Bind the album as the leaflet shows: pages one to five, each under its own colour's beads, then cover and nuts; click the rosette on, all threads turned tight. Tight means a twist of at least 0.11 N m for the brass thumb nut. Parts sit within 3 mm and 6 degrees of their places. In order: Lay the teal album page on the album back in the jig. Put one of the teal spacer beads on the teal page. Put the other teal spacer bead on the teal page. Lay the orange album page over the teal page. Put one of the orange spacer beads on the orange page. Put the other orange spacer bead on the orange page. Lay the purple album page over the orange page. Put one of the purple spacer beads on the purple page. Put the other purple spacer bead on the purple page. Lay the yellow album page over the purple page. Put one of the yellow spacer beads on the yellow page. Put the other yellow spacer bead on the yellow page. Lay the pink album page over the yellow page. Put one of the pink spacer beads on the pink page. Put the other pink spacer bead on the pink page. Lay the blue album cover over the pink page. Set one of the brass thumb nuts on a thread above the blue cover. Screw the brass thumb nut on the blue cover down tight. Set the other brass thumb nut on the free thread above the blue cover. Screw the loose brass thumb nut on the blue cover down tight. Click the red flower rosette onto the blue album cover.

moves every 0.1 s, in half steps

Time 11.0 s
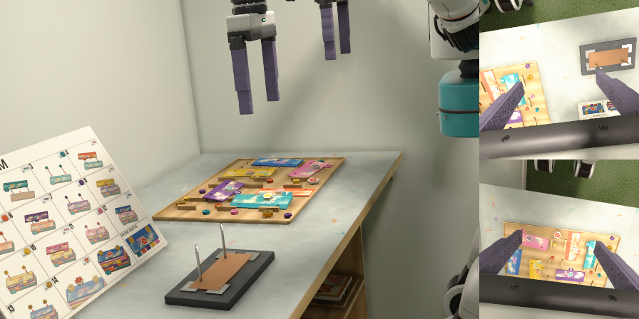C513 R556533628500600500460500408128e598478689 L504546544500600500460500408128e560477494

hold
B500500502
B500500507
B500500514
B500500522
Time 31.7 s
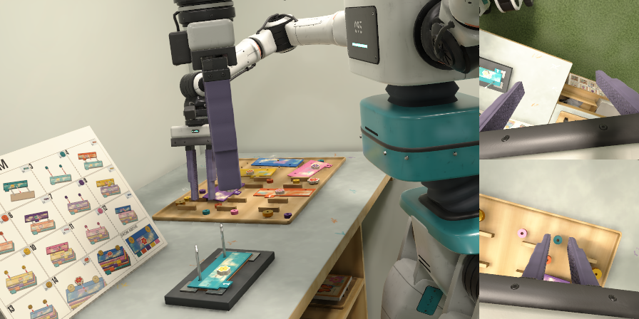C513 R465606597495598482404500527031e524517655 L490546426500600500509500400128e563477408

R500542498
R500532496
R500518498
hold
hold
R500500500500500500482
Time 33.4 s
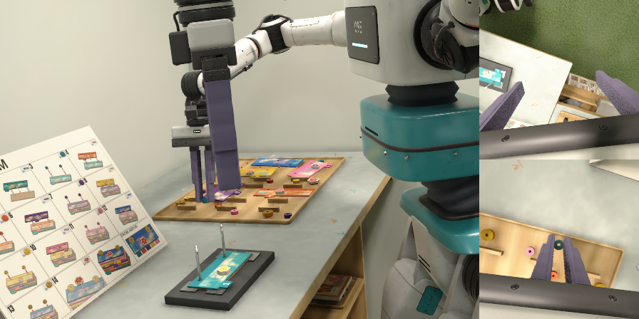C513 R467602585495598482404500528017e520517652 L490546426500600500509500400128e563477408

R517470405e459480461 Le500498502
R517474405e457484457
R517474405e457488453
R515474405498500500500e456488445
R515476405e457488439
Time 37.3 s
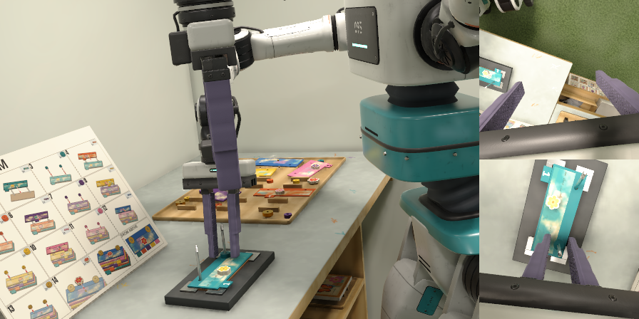C513 R480609516495598482404500528031e493520599 L490546426500600500509500400128e563477408

R500470500e498476502
R500442502
R500418502
R503408510
R519432546504504496500
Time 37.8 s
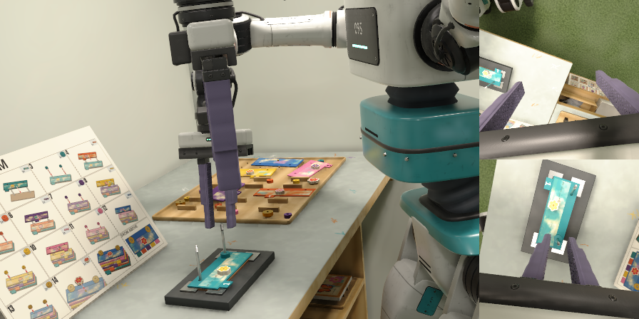C513 R480592517495598482404500528031e494510602 L490546426500600500509500400128e563477408

R532466581509508493500
R539492599509508491500
R540506603509508491500
R540512603509508493500e528496578
R540514605509510493500e534492577
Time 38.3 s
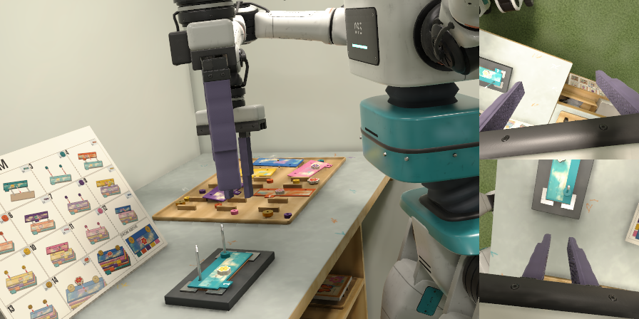C513 R490589542500599489406504535031e500507622 L490546426500600500509500400128e564477408

R540512605509510491500e540498579
R540512603511508491500
R542512603511508493500
R540512603511508493500
R540512603511508493500
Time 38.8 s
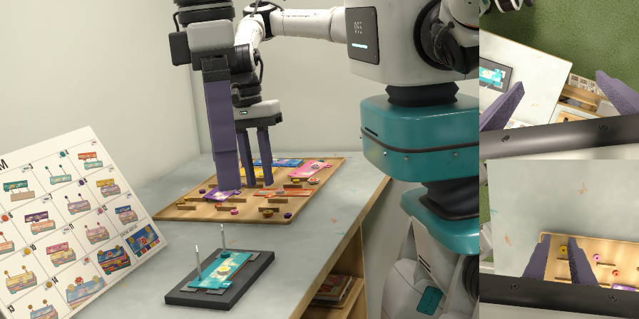C513 R501592571506600497410507543031e513508644 L490546426500600500509500400128e563477408

R540512603511508493500
R540510601511508493500
R540510601511508493500e578510554
R540512603511508493500e586510553
R538510603511510493500e593522547
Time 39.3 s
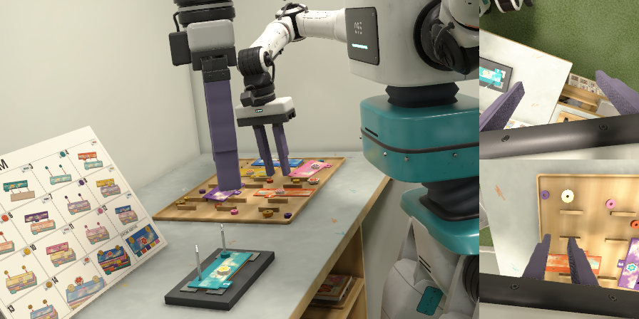C513 R512595599512599505414508551031e536512662 L490546426500600500509500400128e563476408

R540510603511510493500e597526539
R540512601512508495500
R540510603512508495500
R538510603510508495500
R538510603510508495500
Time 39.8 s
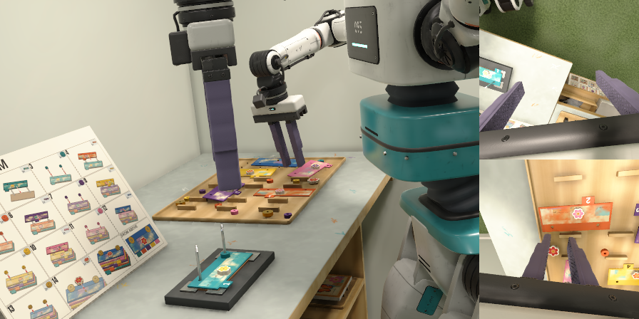C513 R523598627518598512419508559031e565519670 L490546426500600500509500400128e563476408

R538510603512508495500e588522499
R538510603512508495500e579522492
R538512605512508495500e573516489
R538512605512508495500e567508489
R538510603512506495500e555508486
